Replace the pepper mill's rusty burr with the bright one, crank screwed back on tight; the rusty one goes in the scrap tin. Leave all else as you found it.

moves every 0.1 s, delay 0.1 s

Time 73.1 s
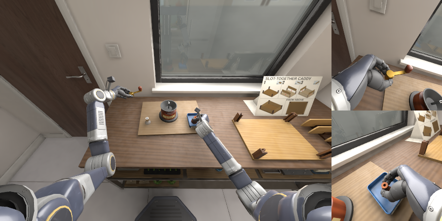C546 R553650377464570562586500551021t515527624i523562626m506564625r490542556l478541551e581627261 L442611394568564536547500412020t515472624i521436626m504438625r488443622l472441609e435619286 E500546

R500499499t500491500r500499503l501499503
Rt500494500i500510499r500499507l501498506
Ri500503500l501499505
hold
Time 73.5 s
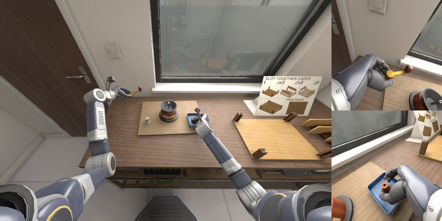C546 R553650377464570562586500551042t515518624i523575625m506575625r490540561l478539556e581627261 L442611394568564536547500412020t515472624i521436626m504438625r488443622l472441609e435619286 E500546

Rr500500502
Rr500500502l501500502
Rr500500502
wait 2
R503487494
R504475489
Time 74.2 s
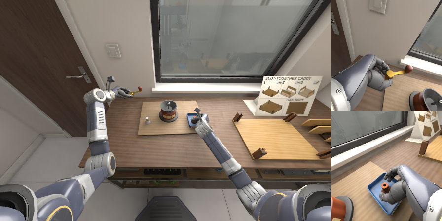C546 R553650377464570562586500551042t515518624i523575625m506575625r490540566l479539560e581627261 L442611394568564536547500412020t515472624i521436626m504438625r488443622l472441609e435619286 E500546

R497470488501498501500e505498499
R487469490501496501500e506496505
R473473494501495501500e503495512
R461479498502493501500e499495517
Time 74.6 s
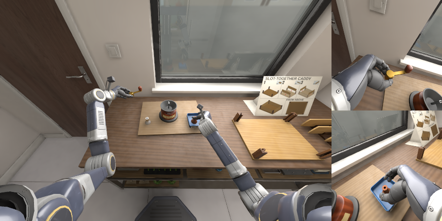C546 R551638373461569561585500553042t515518624i523575625m506575625r490540566l479539560e583626260 L442611394568564536547500412020t515472624i521436626m504438625r488443622l472441609e435619286 E500546

R456481499502492501500e498494520
R455480499502492502500e497493522
R456481499503492502500e496492523
R457482499503492502500e494492524
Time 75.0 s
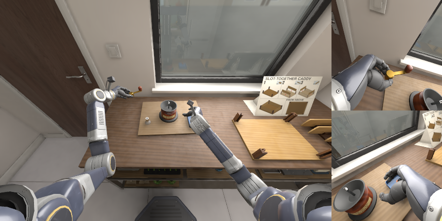C546 R533629372453566558578501562042t515518624i523575625m506575625r490540566l479539560e582624268 L442611394568564536547500412020t515472624i521436626m504438625r488443622l472441609e436619286 E500546

R457485499502491502500e492492524
R457489499501491501500e491491523
R458496499501491500500e489491521
R459502499500491500500e488492518
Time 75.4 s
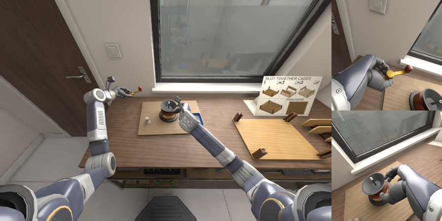C546 R513623372444564553569500572042t515518624i523575625m506575625r490540566l479539560e578620279 L442611394567564536547500412020t515472624i521436626m504438625r488443622l472441609e435619286 E500546

R460509499499490499500e487493516
R460515500499490498500e487494515
R461520500499490498500e486495514
R463524499499490498500e485495513
